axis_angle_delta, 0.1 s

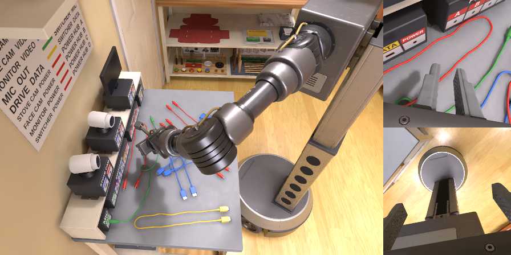R 293 -119 512, 0 0 -100, 0 -100 0, 110. L 467 555 79, 65 -12 -75, -18 -98 -1, 19. Base. Camera -53 916 924, 39 -50 -78, -80 -60 -1

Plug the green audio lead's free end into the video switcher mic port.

right position: 0.0 0.0 0.0
left position: 2.9 -4.7 -0.4; rotation: -0.01 0.01 -1.00 8.5
base: 0.0 0.0 0.0
